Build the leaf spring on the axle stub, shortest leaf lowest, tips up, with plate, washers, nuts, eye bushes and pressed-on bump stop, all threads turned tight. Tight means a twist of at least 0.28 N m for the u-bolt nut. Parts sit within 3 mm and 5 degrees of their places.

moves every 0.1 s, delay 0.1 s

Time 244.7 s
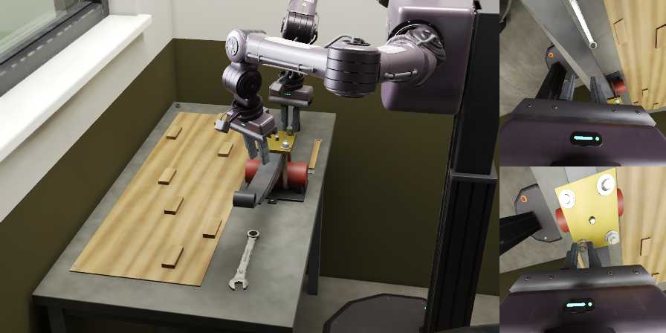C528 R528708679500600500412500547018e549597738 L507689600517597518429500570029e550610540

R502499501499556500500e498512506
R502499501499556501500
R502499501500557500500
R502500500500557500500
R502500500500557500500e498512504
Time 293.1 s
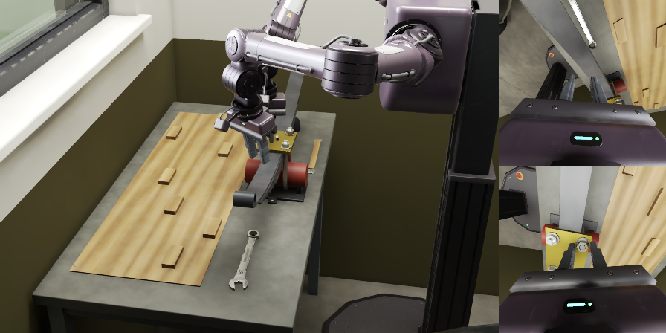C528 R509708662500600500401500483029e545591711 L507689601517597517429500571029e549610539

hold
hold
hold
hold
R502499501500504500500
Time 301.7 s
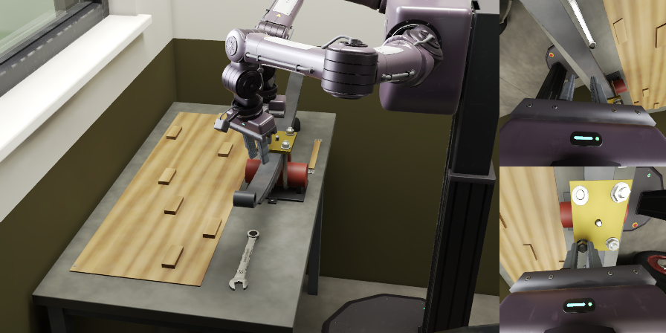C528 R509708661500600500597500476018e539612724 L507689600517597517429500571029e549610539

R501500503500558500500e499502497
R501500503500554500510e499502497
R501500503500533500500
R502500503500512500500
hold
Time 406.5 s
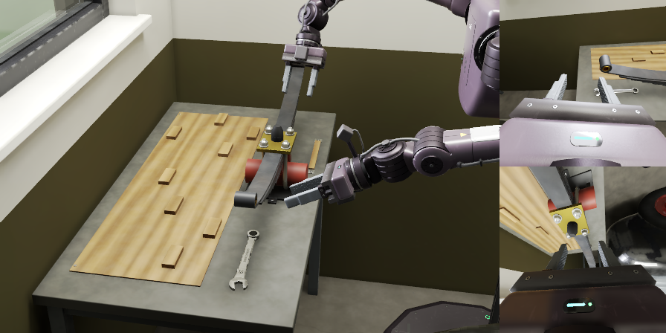C528 R532682682480583448593500464060e611622758 L522679542411543511519515597060e656629517

R502499501 L502498501
R502499501 L502498502
hold
hold
hold
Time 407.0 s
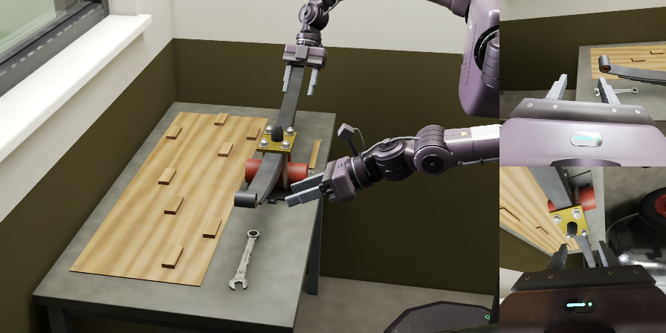C528 R532682682480583448593500464060e611622758 L522679542411543511519515597060e656629517

hold
hold
hold
hold
hold
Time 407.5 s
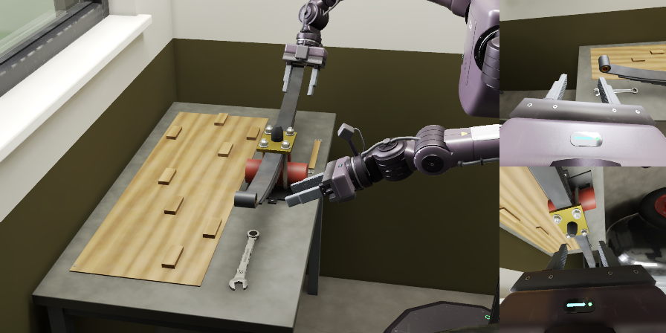C528 R532682682480583448593501464060e611622758 L522679542411543511519516597060e656629517

hold
hold
hold
hold
hold
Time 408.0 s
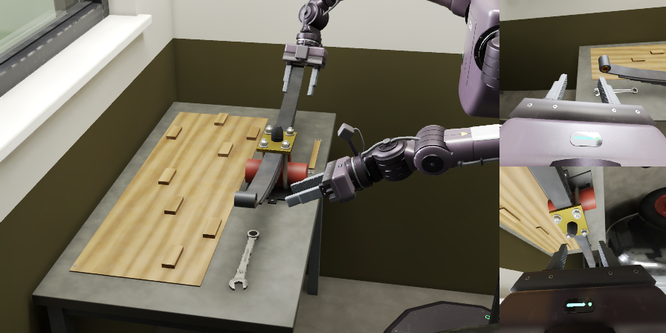C528 R532682682480583448593501464060e611622758 L522679542411543511519516597060e656629517

done
